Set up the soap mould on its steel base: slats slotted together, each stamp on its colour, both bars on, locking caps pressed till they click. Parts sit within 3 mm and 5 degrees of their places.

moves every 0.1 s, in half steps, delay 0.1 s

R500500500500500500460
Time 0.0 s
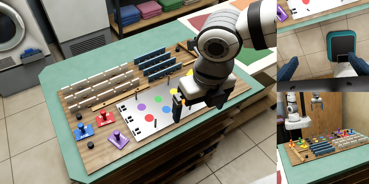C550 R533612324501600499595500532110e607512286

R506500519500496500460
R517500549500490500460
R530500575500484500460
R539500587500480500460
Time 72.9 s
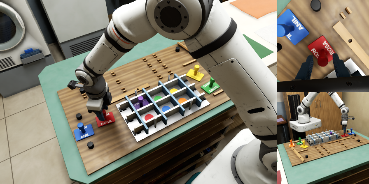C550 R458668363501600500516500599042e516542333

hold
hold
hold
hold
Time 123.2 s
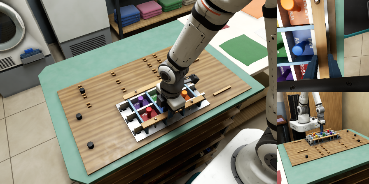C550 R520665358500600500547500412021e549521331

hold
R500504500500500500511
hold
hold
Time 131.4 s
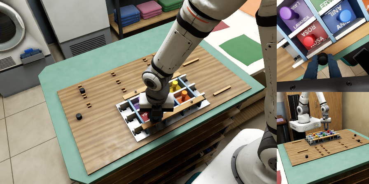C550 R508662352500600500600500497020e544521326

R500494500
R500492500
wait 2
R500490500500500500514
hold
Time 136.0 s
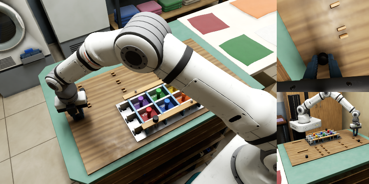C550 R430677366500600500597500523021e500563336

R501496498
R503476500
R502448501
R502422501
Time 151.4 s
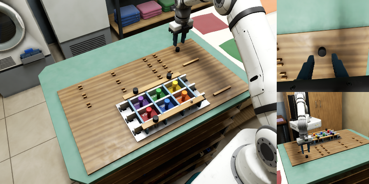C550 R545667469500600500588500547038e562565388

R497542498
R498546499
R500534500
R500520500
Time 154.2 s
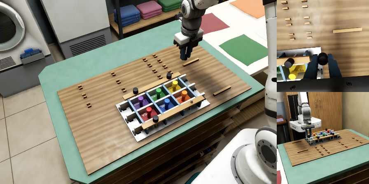C550 R544652421500600501588500547020e564530357

R500500385
R500500385
R502500386
R502500389
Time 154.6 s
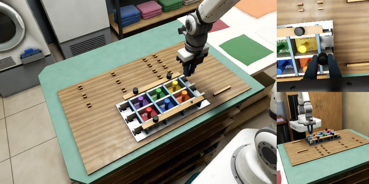C550 R544652396500600501588499547020e565521342

R501502395
R500502407
R501502437
R501504464
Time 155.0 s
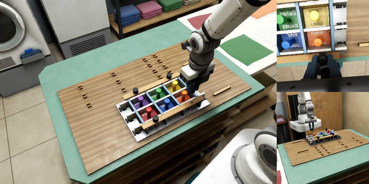C550 R545652375501600501588499547020e567516329

R500504483
R500504490
hold
hold
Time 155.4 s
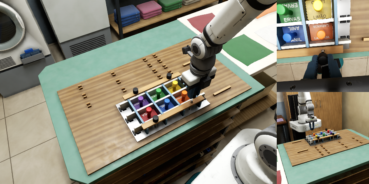C550 R545653371500600500588500547020e567515326

hold
R502518501
R502536501
R499536502
R500524500
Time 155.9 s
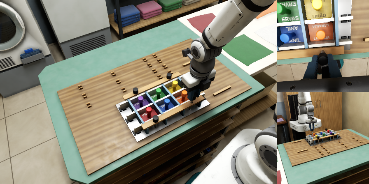C550 R545657371500600500588500547020e565517330

R501518498
R500520500
R499520502
R500516500
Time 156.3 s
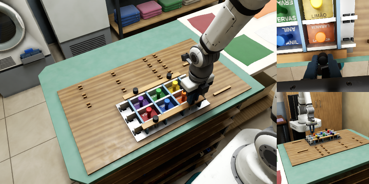C550 R545662372500600500588500547020e563519335

R502514501
R502512501
R502504501
R502494501
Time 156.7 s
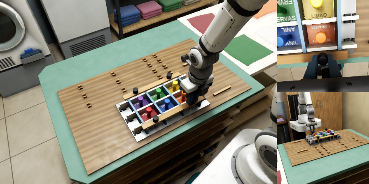C550 R545662371500600500588500547020e563519336

R502492501
hold
hold
R502492501500500500514
hold
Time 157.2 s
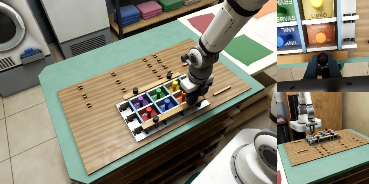C550 R545662371500600500588500547020e563519336

hold
hold
hold
hold
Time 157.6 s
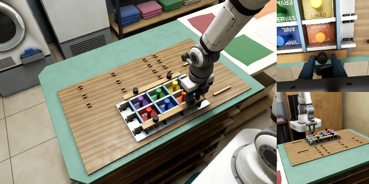C550 R545661372500600500588500547034e563519335

R500482500
R500450500
R501418496
R503400492
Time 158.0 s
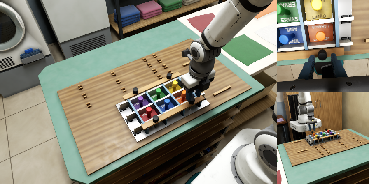C550 R545654372500600500588500547034e566517330

R506394487
R513396478
R521400463
R527406451
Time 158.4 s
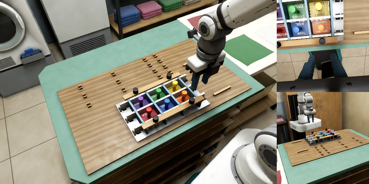C550 R547632368500600500588500547034e577511308

R526422452
R521444463
R511468478
R504488491
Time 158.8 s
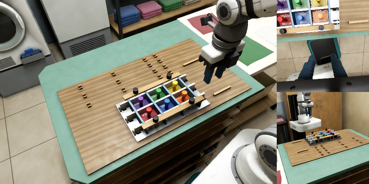C550 R552617359500600501588500547034e587512287

hold
hold
hold
hold
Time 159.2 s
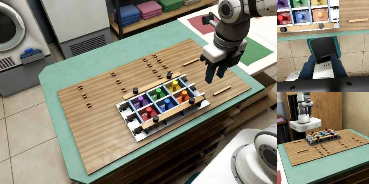C550 R552616358500600500588500547034e588513285

hold
hold
hold
hold
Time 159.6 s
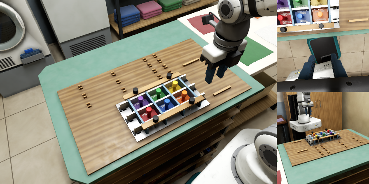C550 R552616358500600500588500547034e588512285

hold
hold
hold
hold
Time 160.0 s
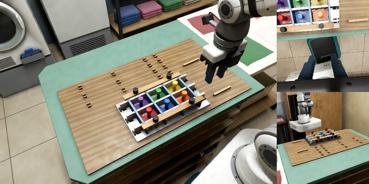C550 R552616358500600500588500547034e588512285

done
